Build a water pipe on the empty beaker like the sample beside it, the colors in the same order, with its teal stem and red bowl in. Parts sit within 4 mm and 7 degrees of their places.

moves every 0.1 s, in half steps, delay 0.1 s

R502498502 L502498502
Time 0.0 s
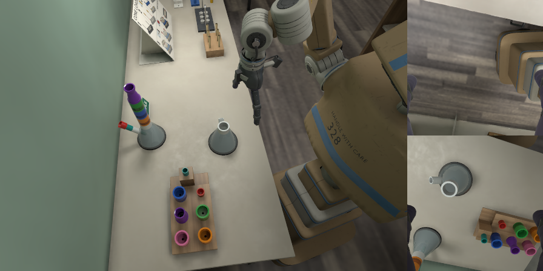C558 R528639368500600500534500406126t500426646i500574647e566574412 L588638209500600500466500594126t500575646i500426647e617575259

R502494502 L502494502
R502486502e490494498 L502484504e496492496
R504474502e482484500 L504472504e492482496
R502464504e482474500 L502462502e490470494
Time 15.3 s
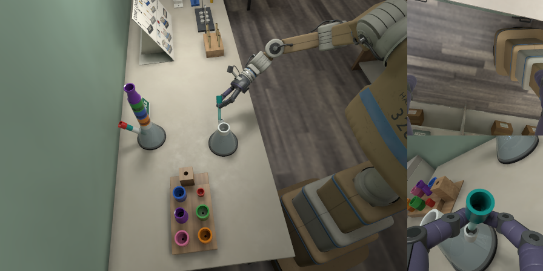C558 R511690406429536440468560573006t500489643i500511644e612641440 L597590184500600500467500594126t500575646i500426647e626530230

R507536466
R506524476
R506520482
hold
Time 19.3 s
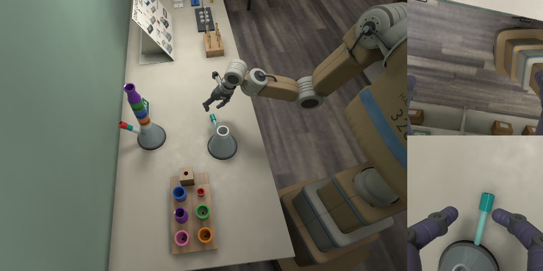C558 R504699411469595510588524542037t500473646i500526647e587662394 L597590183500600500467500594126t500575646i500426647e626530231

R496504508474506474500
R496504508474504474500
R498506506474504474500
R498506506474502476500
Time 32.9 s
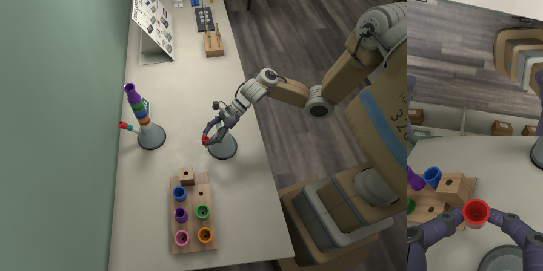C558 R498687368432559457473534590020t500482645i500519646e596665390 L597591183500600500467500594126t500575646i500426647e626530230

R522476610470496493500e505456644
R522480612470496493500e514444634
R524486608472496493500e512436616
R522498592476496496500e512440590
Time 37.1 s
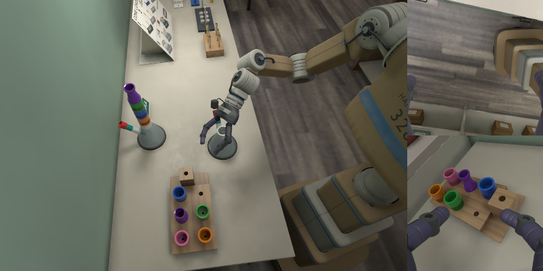C558 R500673348449553432439535572055t500463646i500535646e582655415 L597590184500600500467500594126t500575646i500426647e626530230

R494508388516482512500
R496512390516482512500
R496516392514482512500
R496524392516480510500
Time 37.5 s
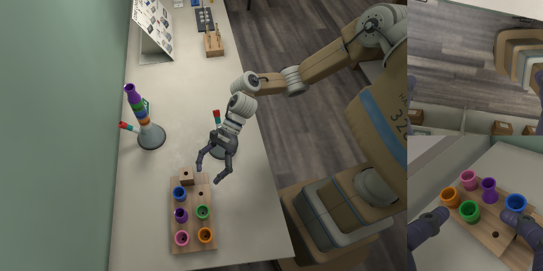C558 R498675324454556431427521566056t500463646i500535646e573655400 L597590183500600500467500594126t500575646i500426647e626530231

R494530396516482510500
R496540400514484512500
R498552408514484512500
R497562426512486510500
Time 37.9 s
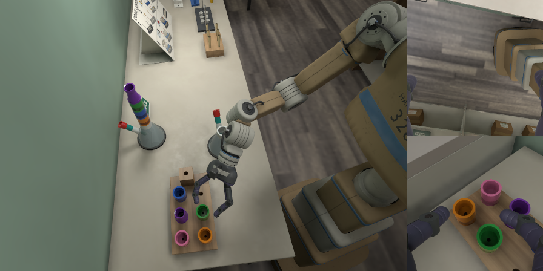C558 R497682301459561432418507556056t500463646i500535646e567653385 L597590183500600500467500594126t500575646i500426647e626530231

R499560456508492506500
R500548480
R502522498
R502504504500500500500
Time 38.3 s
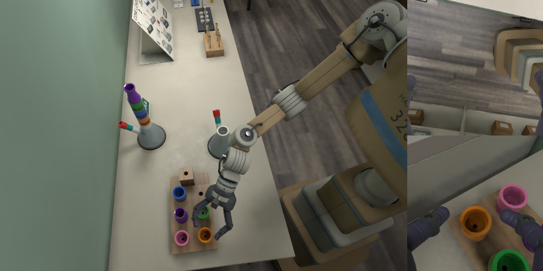C558 R496694289461563433414500550056t500463646i500535646e565651375 L597590183500600500467500594126t500575646i500426647e626530231

hold
hold
R498512504
R496528504498500500500
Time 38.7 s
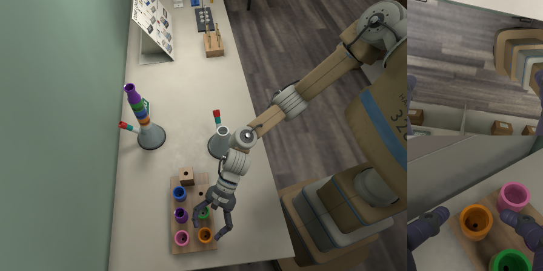C558 R496695289461563433414500550056t500463646i500535646e566651375 L597590183500600500467500594126t500575646i500426647e626530231

R496538500
R496542498t500505500i500495500
R498534498
R500520498
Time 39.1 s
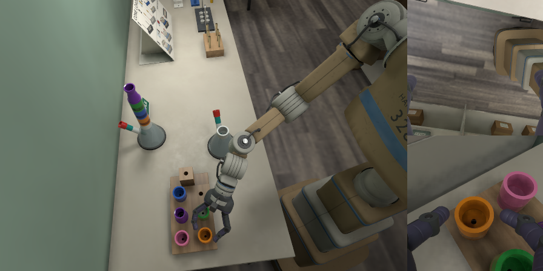C558 R495703289461563433413500550054t500464646i500535646e565650373 L597590183500600500467500594126t500575646i500426647e626530231

Rt500504500i500495500
R502500502t500504500i500495500
Rt500504500
Ri500495499
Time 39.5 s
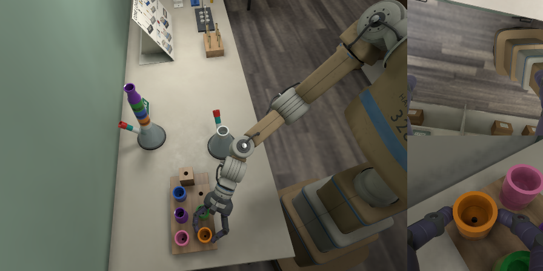C558 R495707288461563433414500550043t500470646i500529647e565650371 L597590183500600500467500594126t500575646i500426647e626530231

Rt500510498i500484496
Rt500517495i500474491
R502492502t500519494i500471490
R502470502t500521493i500470489
R504442506
R506420524500502500500e499504536
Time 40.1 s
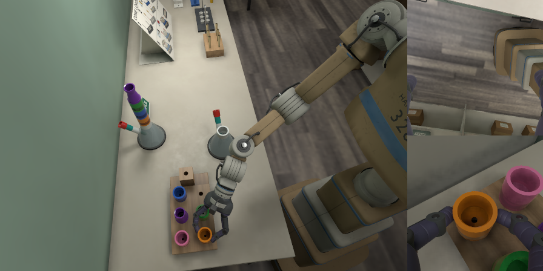C558 R495704288461563433413500550040t500471646i500527646e565650372 L597590183500600500467500594126t500575646i500426647e626530231

R509406544
R515414566
R516428584
R518440596498502500500
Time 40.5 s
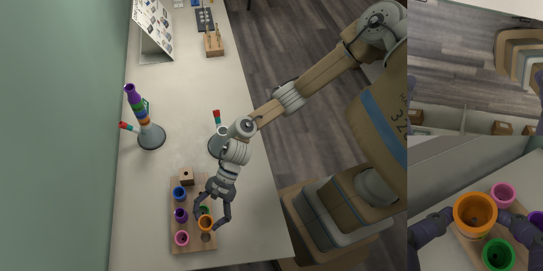C558 R497687296460563433414500551040t500471646i500527646e566652382 L597590183500600500467500594126t500575646i500426647e626530231

R520448604
R520460604
R522466606500500498500
R522470608e508484582
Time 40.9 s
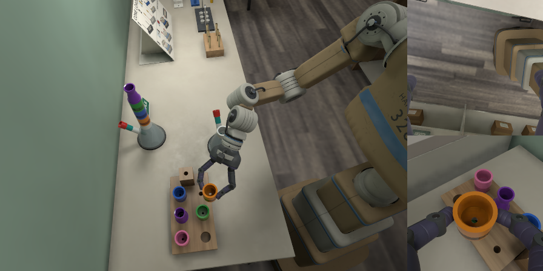C558 R501677317459562433415500552040t500471645i500527646e569653396 L597590183500600500467500594126t500575646i500426647e626530231

R522474608500502498500e512474596
R522478610e520466604
R524482612
R524488612500500500500e542462595
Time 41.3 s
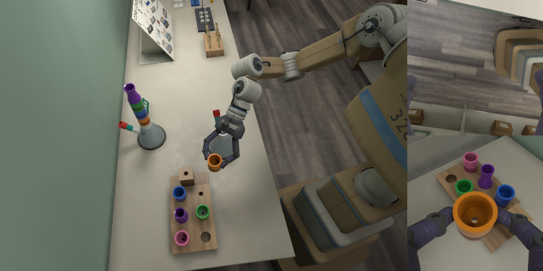C558 R505671340458563434416500554039t500471645i500527646e573649416 L597590184500600500467500594126t500575646i500426647e626530231

R524492612e550454593
R524496610500502500500e555458579
R522502604
R518512584
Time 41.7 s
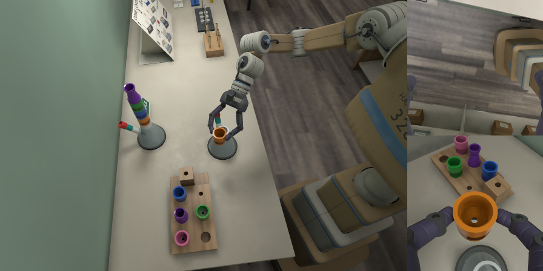C558 R510670364458563435416500554039t500471645i500527646e584640435 L597590184500600500467500594126t500575646i500426647e626530230

R511516556
R505512528
R504504510
hold
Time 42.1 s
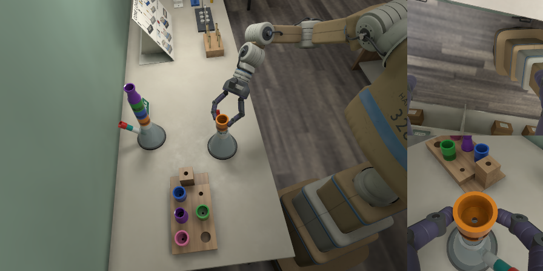C558 R512673377458563435416500554039t500471645i500527646e591638440 L597590184500600500467500594126t500575646i500426647e627530230

hold
hold
hold
R502496496
R504496494
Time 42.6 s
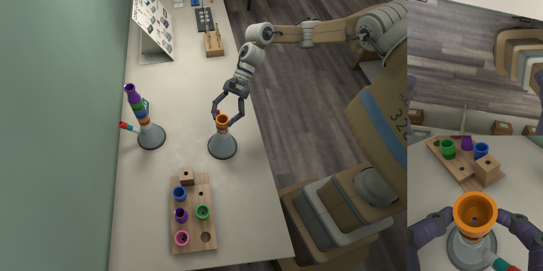C558 R512674377458563435416500555039t500471645i500527646e592638441 L597590184500600500467500594126t500575646i500426647e626530230

R504496496
hold
hold
R506506504
R508514510
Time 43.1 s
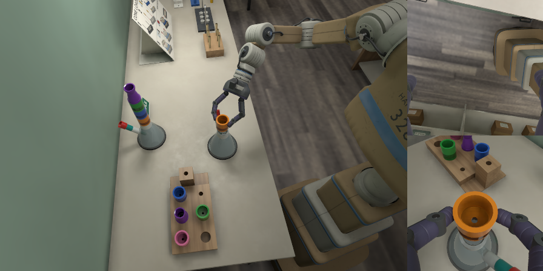C558 R513674377458563435416500555039t500471645i500527646e592638440 L597590184500600500467500594126t500575646i500426647e626530230

R508518508
R504522502
R502522498
R502518498
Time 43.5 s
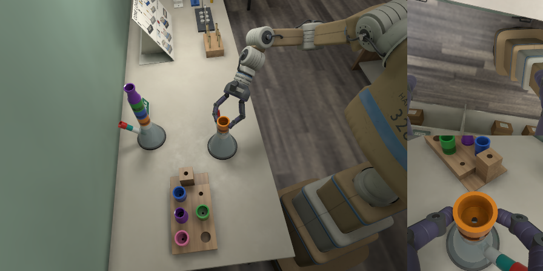C558 R513679378458563435416500554039t500471645i500527646e594639440 L597590184500600500467500594126t500575646i500426647e626530230

R504516500
R504514500
R502506500
R502500500
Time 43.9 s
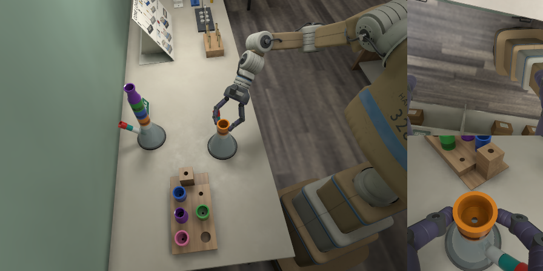C558 R513682378458563435416500554039t500472645i500527646e594641439 L597590184500600500467500594126t500575646i500426647e626530230

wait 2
Rt500510497i500485496
Rt500499500i500499500
Rt500498500i500502500
Rt500496500i500504500
Rt500495500i500506500
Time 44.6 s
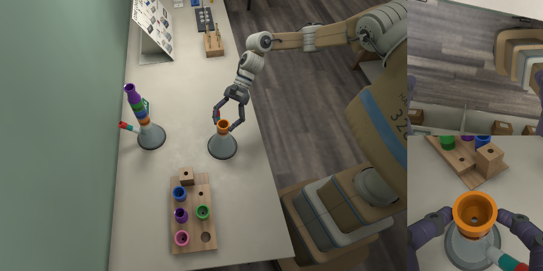C558 R513682378458563435416500554044t500469646i500530646e594641439 L597590184500600500467500594126t500575646i500426647e626530230

Rt500495500i500506500
Rt500497500i500504500
hold
R496494492i500501500
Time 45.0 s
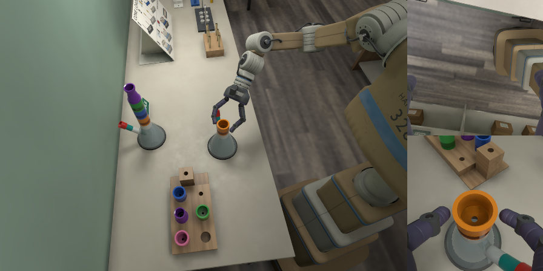C558 R513683378458563435416500555054t500464645i500535646e595641438 L597590184500600500467500594126t500575646i500426647e626530230

R484488478
R467488455500502500500
R451496433500506500500
R442504417500506502500
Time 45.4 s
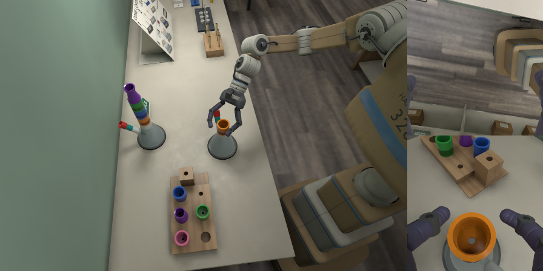C558 R508681371457563435417500555055t500464645i500535646e590642436 L597590184500600500467500594126t500575646i500426647e626530230

R440508413500506502500
R438510411500508500500
R438512411500508500500
R442516415500506500500
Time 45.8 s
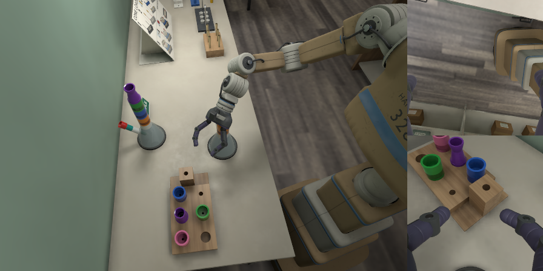C558 R494684353454563437420501559055t500464645i500535646e576647422 L597590184500600500467500594126t500575646i500426647e626530230

R442520413500506502500
R442522415500508502500
R442526415502508500500
R449530427502506500500
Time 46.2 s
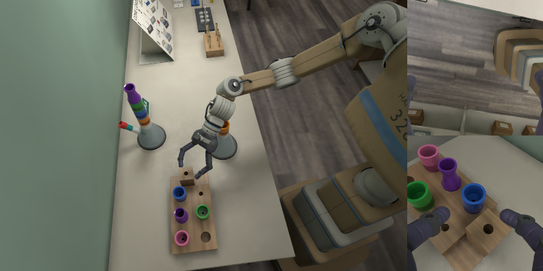C558 R481689334451563439422501563055t500464645i500535646e566649405 L597590184500600500467500594126t500575646i500426647e626530231

R465532449
R483526472500504502500
R496512490
R502502500
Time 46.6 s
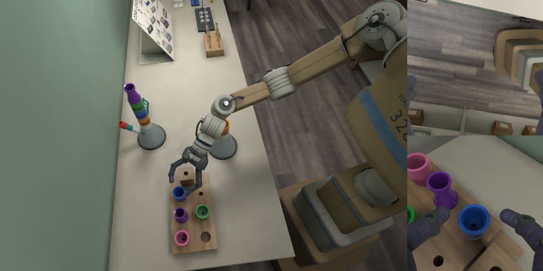C558 R474695324450563441424500565055t500464645i500535646e559647392 L597590183500600500467500594126t500575646i500426647e627530231

hold
hold
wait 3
R502496504
hold
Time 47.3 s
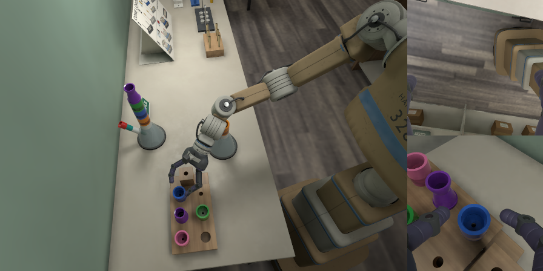C558 R474695324449563441424500565055t500464645i500535646e560647391 L597590183500600500467500594126t500575646i500426647e627530231

hold
hold
R502512498
R500530494500498500500
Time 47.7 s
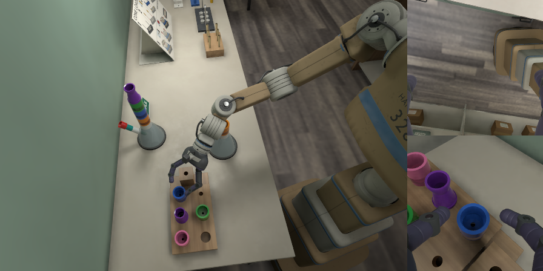C558 R474695325449563441424500565055t500464645i500535646e560647392 L597590183500600500467500594126t500575646i500426647e627530231

R498540494
R498540496t500504500i500495500
R500532496
R500520498t500504500
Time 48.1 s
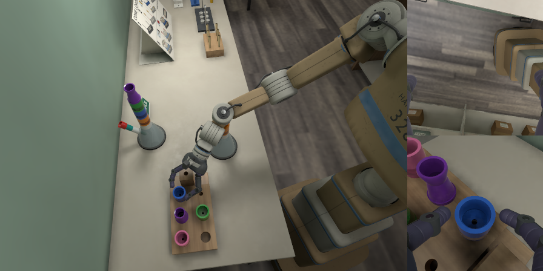C558 R473704323450563440423500564051t500466646i500534646e558646388 L597590183500600500467500594126t500575646i500426647e627530231

R502506500t500504500i500495500
Rt500504500i500496500
Rt500504500i500495500
Rt500500501i500499500
Rt500507498i500489497
